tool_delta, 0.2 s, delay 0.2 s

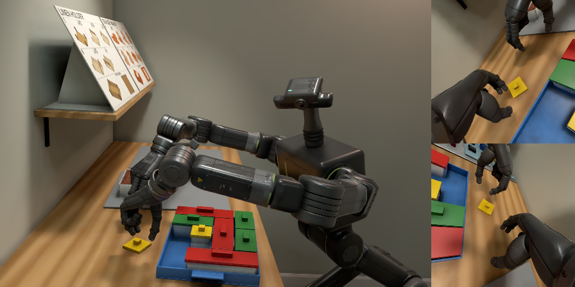R -163 446 1010, -1 100 -1, -56 -1 -83, 67, tips 15 6 125, 24 88 125, 6 88 125, -10 42 64, -22 40 58. L -145 449 828, 1 100 0, 87 -1 -50, 36, tips 15 -21 124, 24 -72 126, 6 -73 125, -10 -40 66, -22 -39 60. Base. Camera 1365, 2 25 97, 100 -7 0

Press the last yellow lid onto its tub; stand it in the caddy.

R443406500501501498501t500500500i500500500m500500500r500499501l501499501 L525459521500500500500t500499500i500500500m500501500r500500500l500500500 B500500500
